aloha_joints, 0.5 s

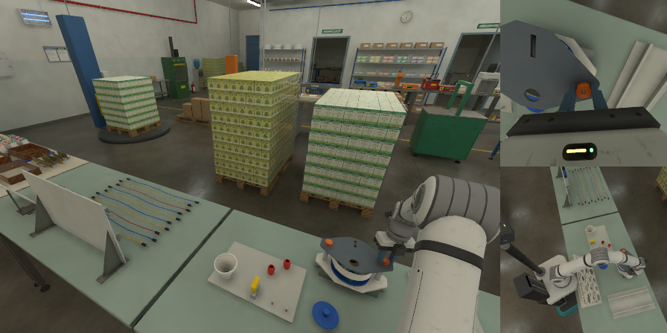R joints 25 44 89 1 47 152, 609 -250 159, 1 1 -100, 5 -100 -1, 28. Torso joints 599. Base. Camera 14 164 838, 87 14 -48, 15 -99 0
[0.432, 0.776, 1.549, 0.013, 0.813, 2.646, 0.26, 0.599, 0.000, 0.000, 0.000]

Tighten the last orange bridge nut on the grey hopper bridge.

[0.433, 0.774, 1.554, 0.014, 0.808, 2.929, 0.39, 0.599, 0.000, 0.000, -0.001]
